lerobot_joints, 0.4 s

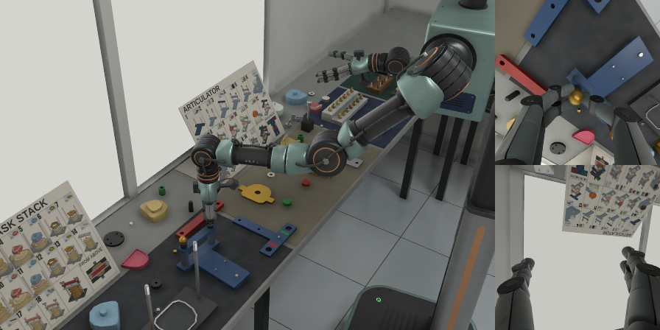R joints -30 9 138 0 -32 -89, 475 -244 1134, 97 4 -25, -7 99 -12, 126, tips 0 -75 146, 12 74 147, -12 74 147. L joints 39 16 48 12 -87 -71, 597 388 916, 0 0 -100, -49 87 0, 9, tips 0 13 145, 12 -13 147, -12 -12 146. Torso joints 867. Base. Camera -11 1476 2019, 33 -73 -59, -91 -41 0
{"right_j1.pos": -30.2, "right_j2.pos": 8.6, "right_j3.pos": 137.8, "right_j4.pos": -0.5, "right_j5.pos": -31.6, "right_j6.pos": -89.0, "right_grip.pos": 100, "right_thumb_x.pos": 0.0, "right_thumb_y.pos": -74.9, "right_thumb_z.pos": 145.6, "right_index_x.pos": 11.5, "right_index_y.pos": 73.6, "right_index_z.pos": 146.7, "right_middle_x.pos": -11.5, "right_middle_y.pos": 73.6, "right_middle_z.pos": 146.7, "left_j1.pos": 38.7, "left_j2.pos": 15.6, "left_j3.pos": 47.8, "left_j4.pos": 12.1, "left_j5.pos": -87.4, "left_j6.pos": -70.9, "left_grip.pos": 7, "left_thumb_x.pos": 0.0, "left_thumb_y.pos": 13.5, "left_thumb_z.pos": 144.7, "left_index_x.pos": 11.5, "left_index_y.pos": -12.5, "left_index_z.pos": 146.5, "left_middle_x.pos": -11.5, "left_middle_y.pos": -12.3, "left_middle_z.pos": 145.9, "t1.pos": 867.3, "forward.pos": 0.0, "left.pos": 0.0, "turn_left.pos": 0.0}

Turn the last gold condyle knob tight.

{"right_j1.pos": -30.1, "right_j2.pos": 8.6, "right_j3.pos": 137.7, "right_j4.pos": -0.4, "right_j5.pos": -31.6, "right_j6.pos": -89.0, "right_grip.pos": 100, "right_thumb_x.pos": 0.0, "right_thumb_y.pos": -74.9, "right_thumb_z.pos": 145.6, "right_index_x.pos": 11.5, "right_index_y.pos": 73.6, "right_index_z.pos": 146.8, "right_middle_x.pos": -11.5, "right_middle_y.pos": 73.6, "right_middle_z.pos": 146.8, "left_j1.pos": 38.9, "left_j2.pos": 15.6, "left_j3.pos": 47.4, "left_j4.pos": 12.2, "left_j5.pos": -87.2, "left_j6.pos": -68.5, "left_grip.pos": 0, "left_thumb_x.pos": 0.0, "left_thumb_y.pos": -12.3, "left_thumb_z.pos": 129.9, "left_index_x.pos": 11.5, "left_index_y.pos": 10.3, "left_index_z.pos": 135.6, "left_middle_x.pos": -11.5, "left_middle_y.pos": 8.5, "left_middle_z.pos": 136.0, "t1.pos": 867.4, "forward.pos": -0.2, "left.pos": -0.2, "turn_left.pos": 0.0}
